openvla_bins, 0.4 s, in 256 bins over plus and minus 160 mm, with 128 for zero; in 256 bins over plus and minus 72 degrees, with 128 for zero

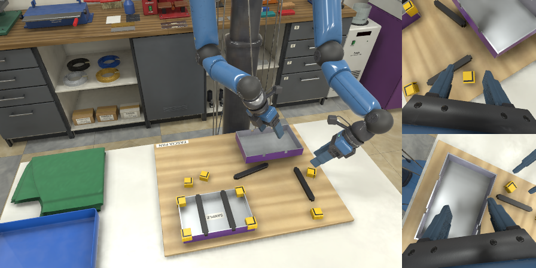R 253 -13 1050, 47 58 66, 63 31 -72, 70. L 402 83 1004, -57 54 62, 49 -39 78, 56. Base. Camera 840, -2 -74 -68

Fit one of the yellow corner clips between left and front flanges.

106 137 121 115 103 120 147 134 132 122 148 118 115 152 128 128 128
